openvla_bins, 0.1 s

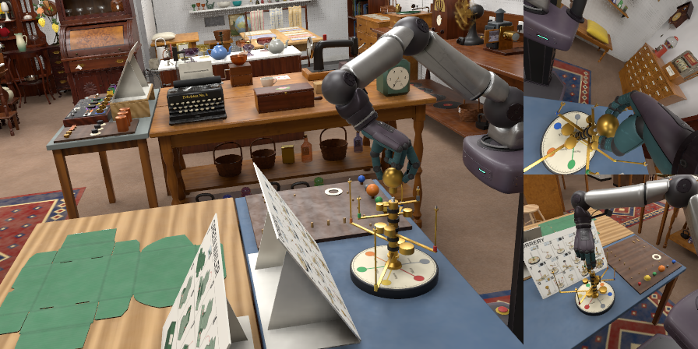R 300 1 1226, 10 93 36, 93 4 -37, 41, tips 15 18 124, 24 73 125, 6 74 125, -10 43 56, -22 42 51. Base. Camera 736, -9 -93 -36

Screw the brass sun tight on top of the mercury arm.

128 131 130 128 129 126 69 128 128 128 128 128 128 128 128 128 128 128 128 128 128 128 128 128 128
